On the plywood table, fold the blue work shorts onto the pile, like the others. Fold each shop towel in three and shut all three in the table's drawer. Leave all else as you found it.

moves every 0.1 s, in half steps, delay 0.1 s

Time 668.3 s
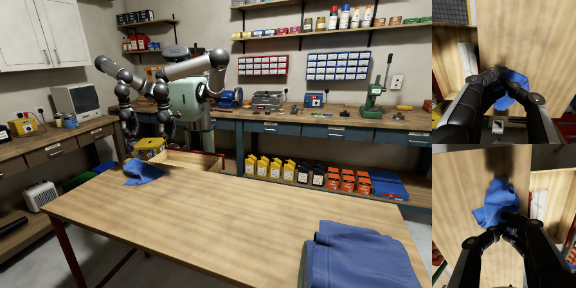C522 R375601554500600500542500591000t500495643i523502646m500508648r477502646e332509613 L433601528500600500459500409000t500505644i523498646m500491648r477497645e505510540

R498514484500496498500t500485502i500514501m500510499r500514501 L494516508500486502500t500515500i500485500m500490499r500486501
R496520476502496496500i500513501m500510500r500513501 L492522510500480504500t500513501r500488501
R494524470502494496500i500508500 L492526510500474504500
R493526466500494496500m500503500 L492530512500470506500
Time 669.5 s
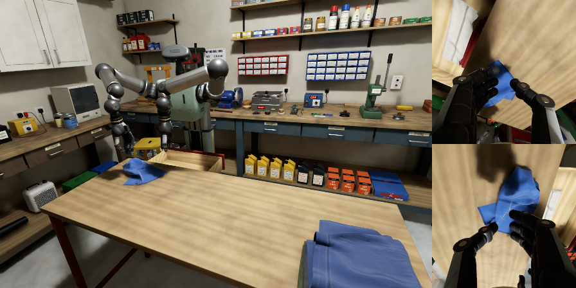C522 R371617535507600504531494595019t500480645i523518646m500517646r477518647e338520598 L428619534492600497514498401020t500520645i523483646m500482647r477483647e502521532

R500534474500494496500 L486536512500470504500
R502538476500494496500 L486538510500468506500
R504540476500494498500 L484540506500468504500
R506544478500494498500 L484542506502470504500
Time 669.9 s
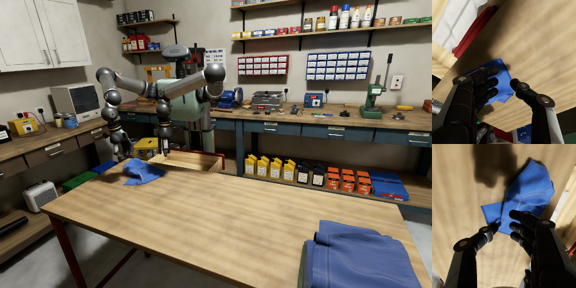C522 R371625528510599505526493596019t500481645i523518646m500517646r477518647e340526592 L425627536490599495536499407020t500520645i523483646m500482647r477483647e499526530

R508548480500494498500 L482544504504470504500
R510550480498494498500 L480546504504470504500
R512550480498496498500e524534474 L480546504502470502500e468530491
R512552482500496498500 L480546502502468502500e472530490
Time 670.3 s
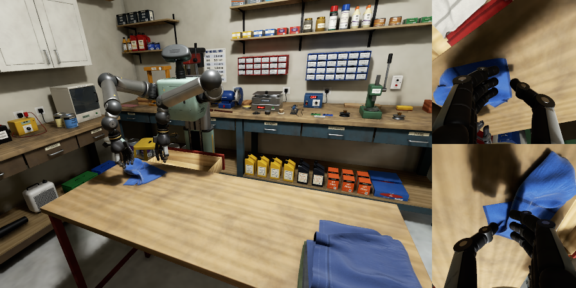C522 R372635523511599506521492597019t500481645i523518646m500517646r477518647e344533587 L421637536489599494557502418020t500520645i523483646m500482647r477483647e493533527

R512546484500496498500 L482540502502472504500e476532492
R510540486500496498500 L484536502502476504500
R508530488 L488526502502482502500
R504520494498498500500 L492518502502486502500
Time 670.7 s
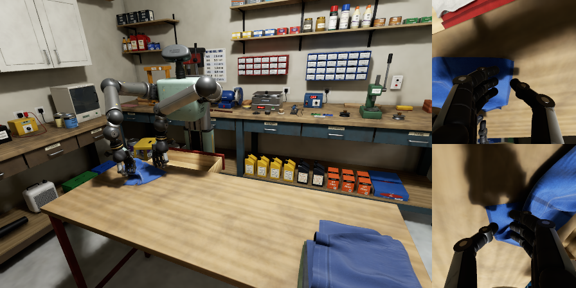C522 R375646519512599507518491598019t500481645i523518646m500517646r477518647e349540582 L417646536488599493573504431020t500520645i523483646m500482647r477483647e487540525

R502510498 L496508504
hold
L500498502
hold
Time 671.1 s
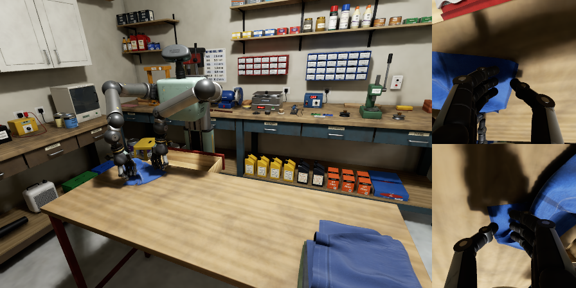C522 R375649517512599506517492598019t500481645i523518646m500517646r477518647e350543581 L416649536488599494577506436020t500520645i523483646m500482647r477483647e486542525

hold
R500504504 L498506502
R502512504 L496514502
R504516504 L494516502
R504516504 L494516502
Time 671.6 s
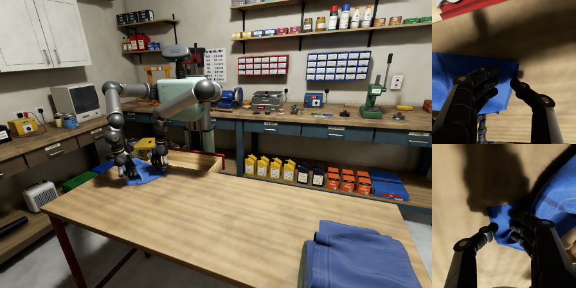C522 R375650517512599506517492598019t500481645i523518646m500517646r477518647e350544581 L415651536488599494577505436020t500520645i523483646m500482647r477483647e486543524

R502516504 L496518502
R502514504500500498500 L496516502
R502510502 L496510502
hold
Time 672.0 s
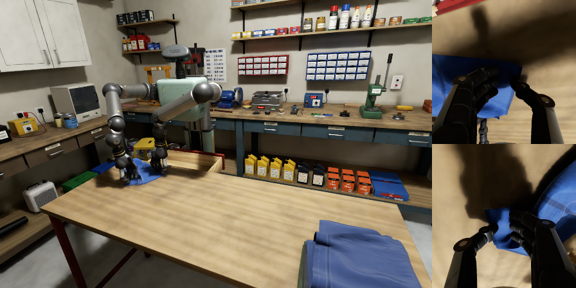C522 R376654518513599506517492598019t500481645i523518646m500517646r477518647e351546580 L414655536488599494577505436020t500520645i523483646m500482647r477483647e484546524

hold
Rt500499500
hold
L500500502
R500500504t500498500 L500502502
R500502504 L500502502
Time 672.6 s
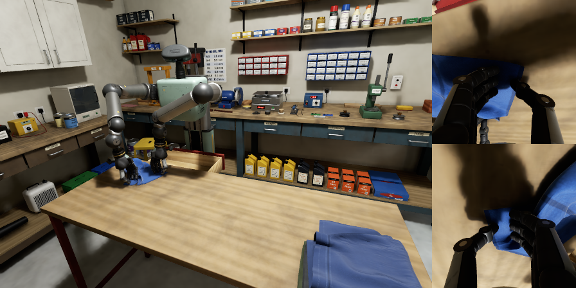C522 R376654518513599506517492598018t500481645i523518646m500517646r477518647e351547580 L414655536488599494577505436020t500520645i523483646m500482647r477483647e484546524

L500502502i500499501
R500502502500500502500t500499501 L502502498500502498500t500499500
R498502502t500499501 L506502496500506498500
R496502502498498502500 L512504492500510498500i500499501
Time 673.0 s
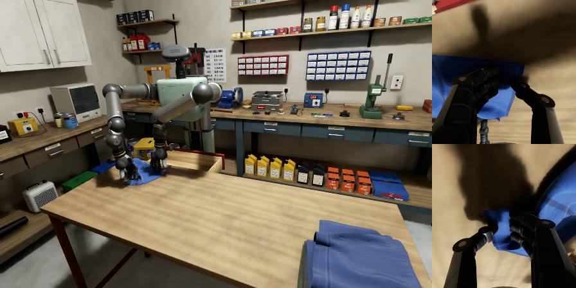C522 R376654518513599506517492598019t500481644i523518646m500517646r477518647e351547580 L414655536488599494576505436020t500520645i523482646m500482647r477483647e483547524

R492502502498498504500t500498501 L518504488500514496500
R492502502498498504500 L522504484500516494500
R492502500498498504500 L524504482500518494500t500501500
R490502500498498506500 L526504482500520494500
